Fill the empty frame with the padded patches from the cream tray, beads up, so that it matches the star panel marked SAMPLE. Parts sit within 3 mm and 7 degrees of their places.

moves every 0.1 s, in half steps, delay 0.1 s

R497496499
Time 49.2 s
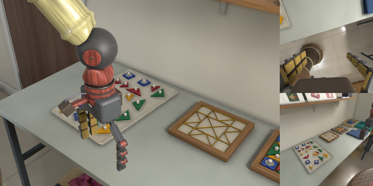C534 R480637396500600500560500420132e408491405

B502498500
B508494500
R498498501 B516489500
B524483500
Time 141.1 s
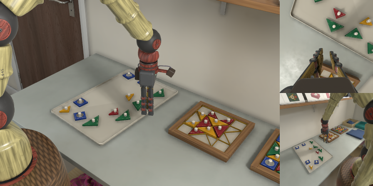C534 R503681502501600499517500598024e447533454

R374496534501494502500
R374498534501494504500
R374500534502494503500
R374502534501494502500
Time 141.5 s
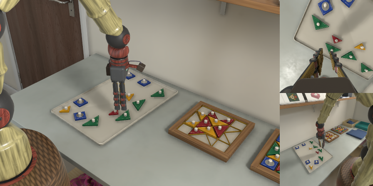C534 R477680510501600500513500599024e434529456

R374506534501494502500
R375508536
R377510535501496504500
R380514533501494504500
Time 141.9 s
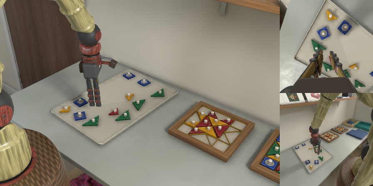C534 R451682517502600500510500599024e423528460

R391518531502494503500
R407520525502494503500
R427522519
R449526514
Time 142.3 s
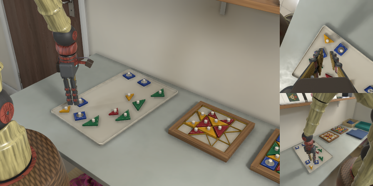C534 R430686523501600500506500600024e415530465

R471528510501498502500
R488528503
R496526501
R499522498
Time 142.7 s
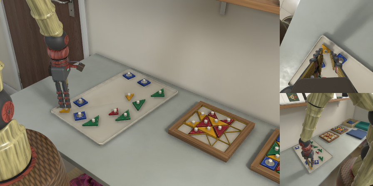C534 R425693525500600500505500600024e415534470

R501514497
R501506497
hold
hold
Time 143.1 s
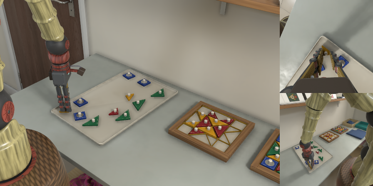C534 R425696525500600500505500600024e415535472

hold
hold
R499496498500500500484
hold
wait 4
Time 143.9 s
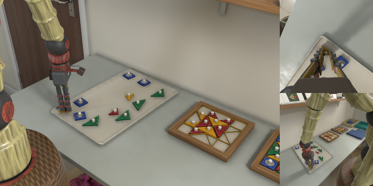C534 R425696525500600500505500600013e415535472

hold
hold
R501490497
R501472497
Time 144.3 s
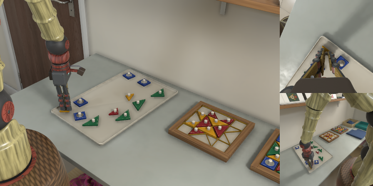C534 R425695525500600500505500600011e415535472

R508456495500502500500
R532454486500508500500
R561460477500516500500
R590466470500528500500
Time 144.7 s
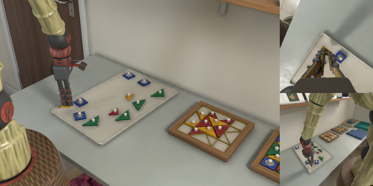C534 R431687523500600500510500599011e417531465

R608470465500540500500
R623476458499550498500
R631480455499556498500
R635484455499560498500
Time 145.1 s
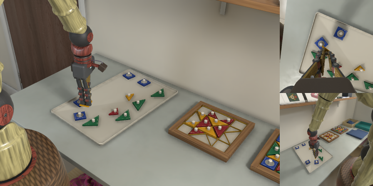C534 R455682515499600501541500591011e427528458

R635486455498560497500
R637490453498560497500
R637490453498560497500
R637492453499560498500
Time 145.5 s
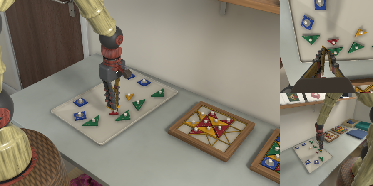C534 R483680507499600501575500566011e439530454

R635494455498560497500
R635496455498560497500
R638498455498560497500
R638500455499560498500
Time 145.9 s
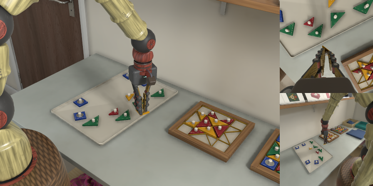C534 R510680498499600500595501530011e453534452

R638500455499560498500
R638502455501560497500
R637504453499560496500
R637506453498560497500
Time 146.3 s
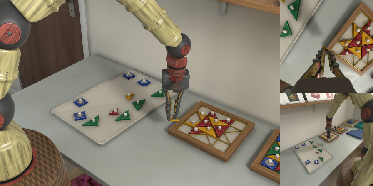C534 R538681489499600501599501489011e468542449

R635506455499560498500
R630510458499560498500
R621512462501558497500
R602514466499552496500
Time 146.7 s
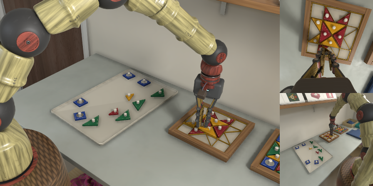C534 R565683481499600500586501450011e484555446

R581512473499542496500
R553508482499528498500
R531504492499514498500
R512502497501506497500
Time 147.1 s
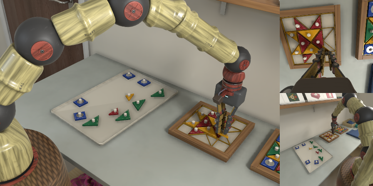C534 R577686476499600500574501432011e491563445

hold
R496496501
hold
hold
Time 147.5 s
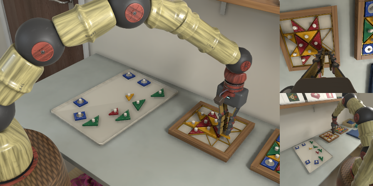C534 R578686476500600500573500432011e491563445

hold
hold
R497496502
hold
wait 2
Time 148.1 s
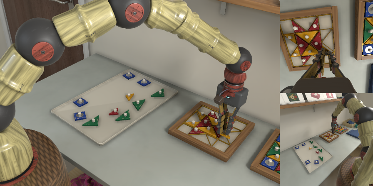C534 R578686477500600500573500432011e491563445

R498510501
R498522501
R498528501
R498520501500498500500
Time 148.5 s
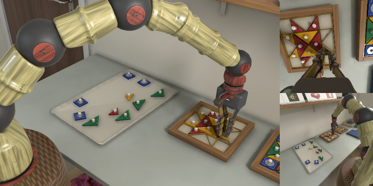C534 R578690477500600500573500432011e492565445

R497512499
R497506499
R497502499
hold
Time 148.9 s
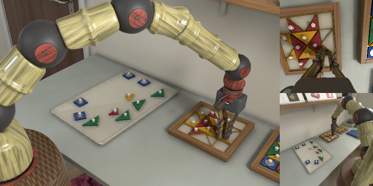C534 R578692477500600500574500432011e493566445

hold
R497500499500500500513
hold
hold
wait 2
